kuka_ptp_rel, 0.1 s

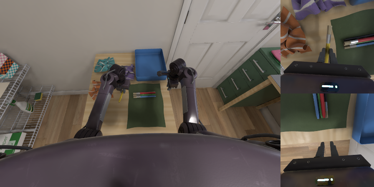R joints 18 -3 10 79 -44 -99 -56, 530 -218 841, 0 0 -100, 100 1 0, 19. L joints 17 -5 -10 77 -23 -94 18, 522 103 824, 0 1 -100, -27 -96 -1, 13. Torso joints 807. Base. Camera 122 -3 1500, 49 -2 -87, -4 -100 0

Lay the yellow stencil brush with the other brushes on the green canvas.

L: PTP_REL {A1 0.40, A2 -0.26, A3 -0.60, A4 -0.65, A5 -1.33, A6 0.22, A7 -1.67}
L: GRIP(9.0)
